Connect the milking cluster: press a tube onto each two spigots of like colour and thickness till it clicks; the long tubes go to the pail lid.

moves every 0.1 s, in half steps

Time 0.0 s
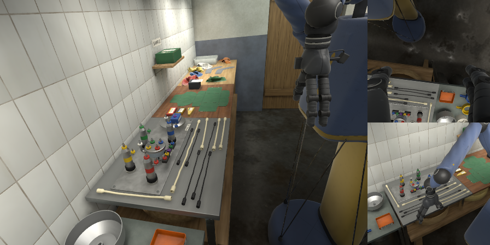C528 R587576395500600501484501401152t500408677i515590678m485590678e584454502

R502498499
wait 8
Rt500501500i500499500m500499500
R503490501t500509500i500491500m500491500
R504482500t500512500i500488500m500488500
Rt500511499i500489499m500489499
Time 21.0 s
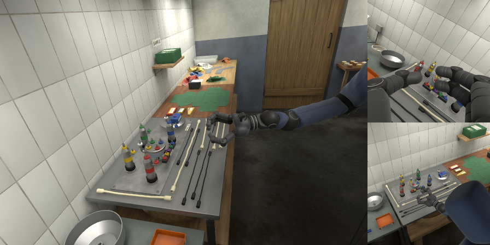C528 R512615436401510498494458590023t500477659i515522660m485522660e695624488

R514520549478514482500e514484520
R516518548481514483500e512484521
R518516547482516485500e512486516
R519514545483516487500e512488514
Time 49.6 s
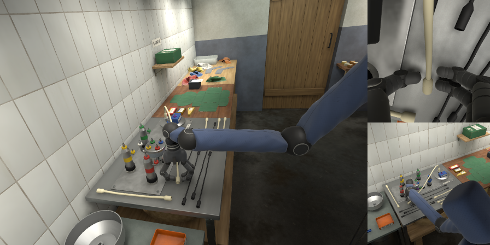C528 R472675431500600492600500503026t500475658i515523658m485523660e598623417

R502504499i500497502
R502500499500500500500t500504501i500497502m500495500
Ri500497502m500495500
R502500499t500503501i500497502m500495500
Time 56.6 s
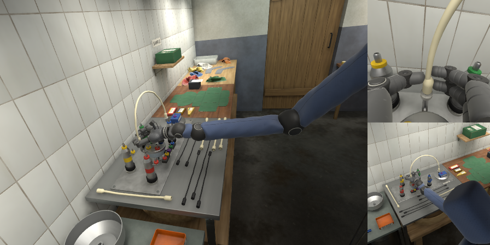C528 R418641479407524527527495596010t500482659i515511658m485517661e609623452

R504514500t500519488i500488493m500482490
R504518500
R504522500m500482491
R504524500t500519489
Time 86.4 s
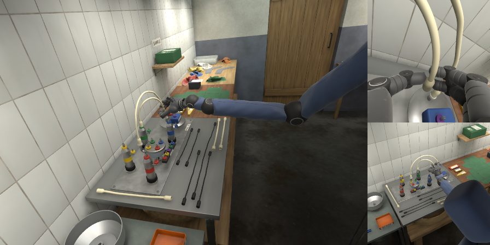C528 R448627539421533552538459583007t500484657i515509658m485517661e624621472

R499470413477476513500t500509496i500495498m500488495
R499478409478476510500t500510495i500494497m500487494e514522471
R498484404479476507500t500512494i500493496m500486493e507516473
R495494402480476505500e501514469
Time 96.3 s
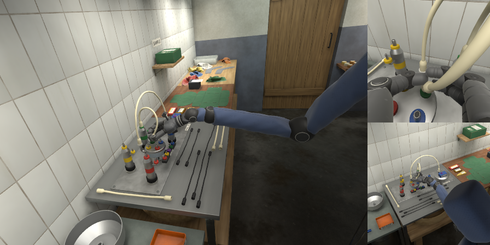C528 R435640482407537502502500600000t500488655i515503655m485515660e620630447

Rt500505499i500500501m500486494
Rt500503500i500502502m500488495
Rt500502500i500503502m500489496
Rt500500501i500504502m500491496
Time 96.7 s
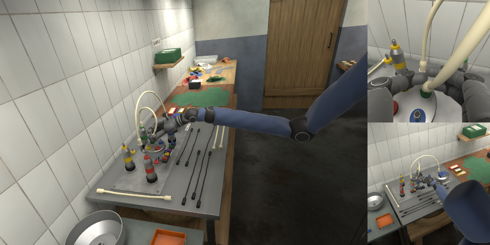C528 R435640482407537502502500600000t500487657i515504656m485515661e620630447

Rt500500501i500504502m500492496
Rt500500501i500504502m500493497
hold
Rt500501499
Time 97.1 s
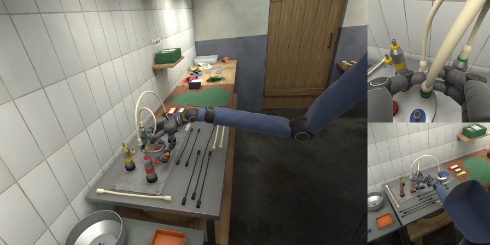C528 R435640482407537502502500600005t500484659i515508659m485514661e620630447

Rt500501499m500494498
Rm500497499
Rt500501500m500501500
Rt500499500i500501500m500502500
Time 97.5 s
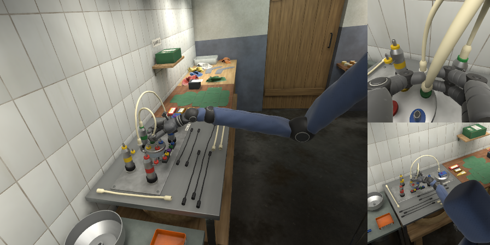C528 R435640482407537502502500600006t500483659i515509659m485515661e620630447

Rt500497500i500503500m500503500
Rt500496500i500505500m500503500
Rt500493500i500510501m500507500
Ri500509501m500504500
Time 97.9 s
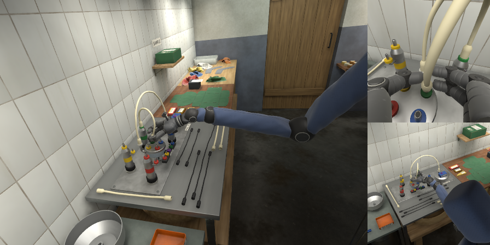C528 R435640482407537502502500600016t500479659i515514659m485519661e620630447

Rt500498499i500507501m500502499
hold
Rt500502499i500501500m500499499
R503496498498500508500t500497500i500505500m500504500
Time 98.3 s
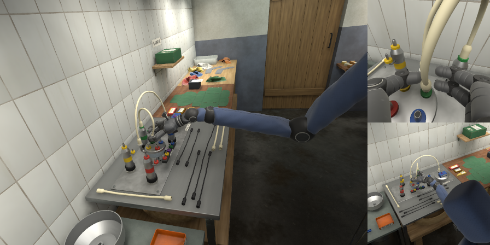C528 R435640482407537502502500600022t500476659i515521660m485521660e620630447

R506498499497500520500t500499500i500501500m500501500e512508493
R510500497496502530500t500496500i500504500m500504500
R511500499496502534500i500503500m500503500
R510500497496502537500
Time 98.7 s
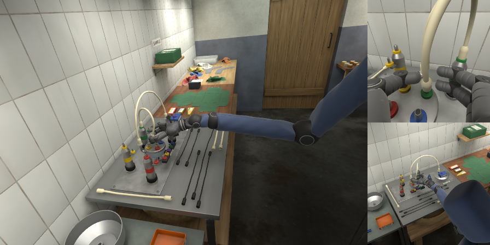C528 R436640482403523501502503600027t500474658i515524660m485524660e624633443

R511498499496502537500
R511500496496502537500
R511500499496502537500
R509500500496502530500
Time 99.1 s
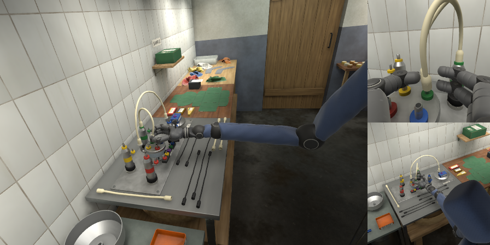C528 R437639482400495502502507600031t500473658i515526660m485526660e626635438

hold
hold
hold
hold
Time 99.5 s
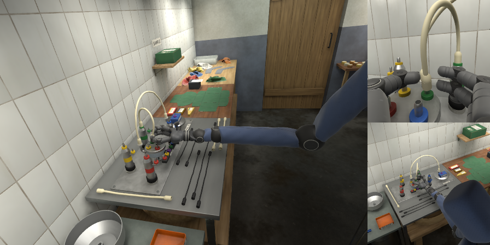C528 R438640482401488503502508600031t500473658i515526660m485526660e625635437

hold
hold
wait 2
R500494496510500494500t500501500i500499500m500499500
R499490494518500487500i500499500m500499500
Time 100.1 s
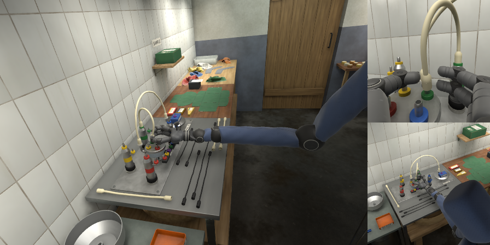C528 R438640482401489503502508600031t500473658i515526660m485526660e625635438

R499490494520500486500t500504499i500498499m500498499
R501492495516500488500t500502500i500498500m500498500
Rt500503499i500497499m500497499
R502492499503500498500t500506498i500494498m500494498
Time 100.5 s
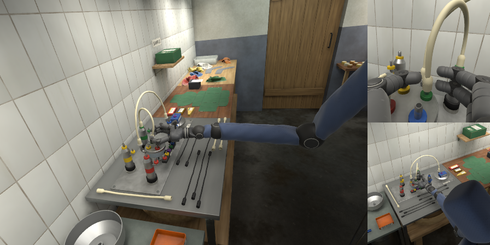C528 R437639481400497502502494600025t500476658i515524660m485524660e627635441

R502494499t500501500i500499500m500499500
Rt500503499i500497499m500497499
Rt500507497i500493498m500493498
Rt500512494i500489496m500489496
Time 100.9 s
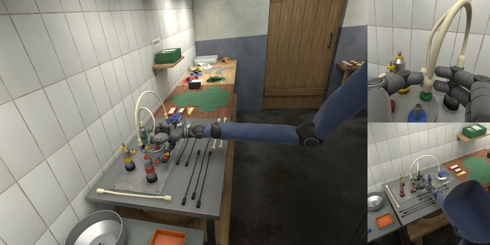C528 R437639481400498502502494600016t500481656i515519658m485519658e627635441

hold
R501494497t500510496i500492497m500489496
Rt500511496
Ri500493498m500489496
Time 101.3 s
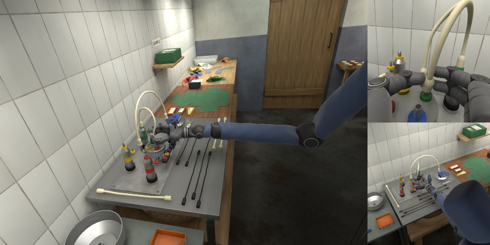C528 R437639481400498502502494600011t500483656i515514657m485518658e627635441

Rt500511495i500492498m500488496
Rt500512494i500492497
Rm500487495
Ri500491496
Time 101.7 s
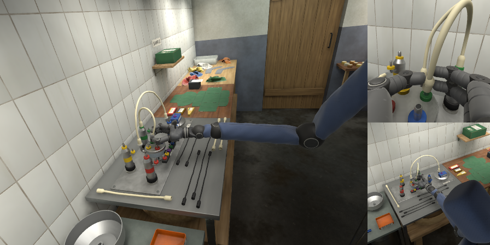C528 R437639481400498502502494600010t500483657i515514658m485518659e627635441

hold
hold
R501496497500500496500t500515492i500489495m500484493
R499494498502498487500t500516491
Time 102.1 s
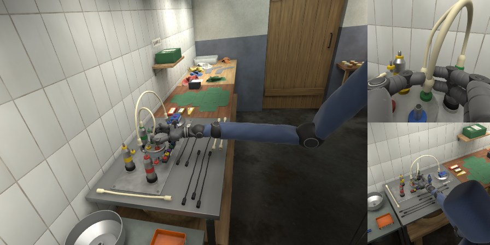C528 R437639481400499502502494600010t500483657i515513658m485518659e627635441

R497494499504496482500
R497494499504496479500i500489495e491486533
R496494498503498477500t500517491m500484493
R496492498503498477500
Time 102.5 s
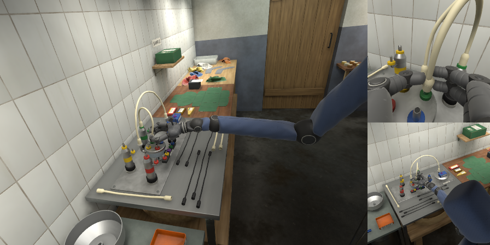C528 R436639481401516500498491600009t500483657i515513658m485518659e626634446

R496492498502496478500
R496494498502496478500
R496494498503496477500
R496494498503496480500
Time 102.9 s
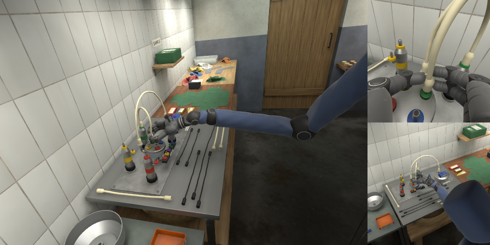C528 R435639481405531498495490599009t500483657i515512658m485518659e623631450

R497494499501498486500
hold
R502498499
R502502499
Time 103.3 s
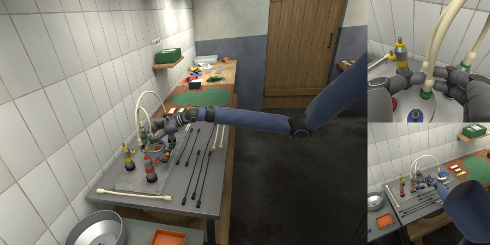C528 R435639481406535498494490599009t500483657i515512658m485518659e621629452

R502506499498498501500
R500508500496498500500
R501512502495500499500
R501514502496500500500
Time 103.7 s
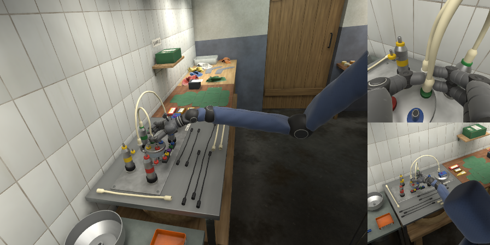C528 R435641481407536496493493600009t500483657i515513658m485518659e621629452

R502516499
R502514499498500501500
R502518499
R500522500
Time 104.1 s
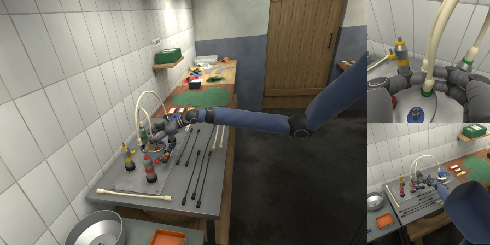C528 R435642481406535496493494600009t500483657i515512657m485518659e620629451

R500524500
R502528499
R502530499
R502532499
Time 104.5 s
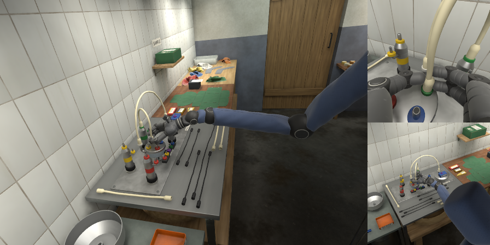C528 R435643481406535496493494600009t500483657i515511657m485518659e620629451

R503530501
R503532501
R503536501
R503540501
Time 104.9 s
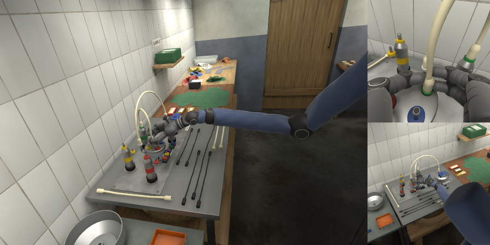C528 R435643480406535496493493600009t500483657i515511657m485518658e620628451

R500500500500500500500
hold
hold
hold
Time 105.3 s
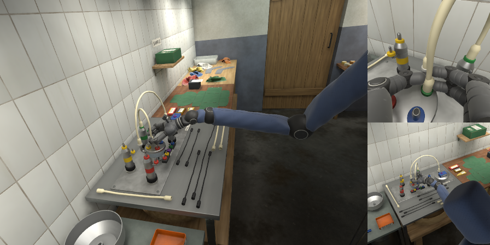C528 R434643481407536496493493600009t500483657i515511657m485517659e620629451

R503502501
R503502501
hold
R503498501
R503492501
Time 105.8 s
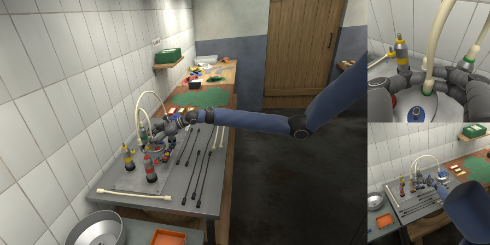C528 R435643481407536496493493600009t500483657i515511657m485518659e620629451

R503490501
hold
hold
hold
R501490502
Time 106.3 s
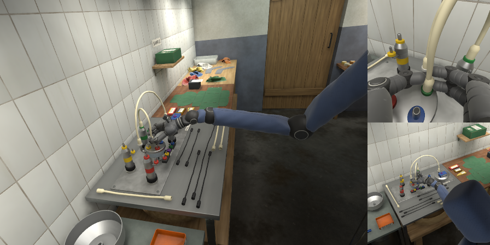C528 R435643481407536496493493600009t500483658i515511658m485518659e621629451

hold
hold
R503496498500500500500
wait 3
R502494499t500517490i500491495
R502490499t500508494i500498498m500492496
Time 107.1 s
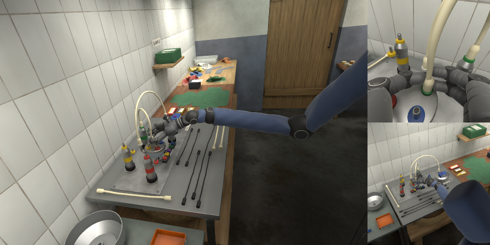C528 R435643481407536496493493600009t500483658i515512658m485518659e621629451

R501488502499500503500t500496500i500509502m500502500
Rt500490502i500513502m500507501
R502490499t500491502i500513502m500509501
Rt500493501i500507501
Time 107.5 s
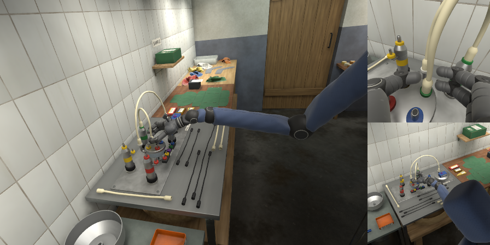C528 R435642481406535496493494600029t500473659i515525660m485525660e621629451

Rt500498499m500502500
Rt500500499
hold
Rt500501500
R505494497
R508492498
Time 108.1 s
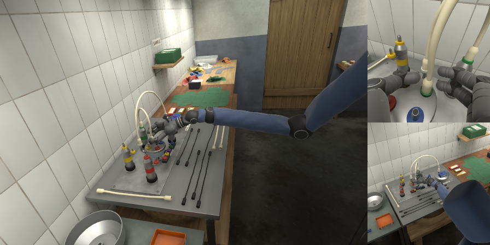C528 R435642481406535496493494600030t500473658i515526660m485525660e621629451

R512490498
R518486499
R522484499
R527480499
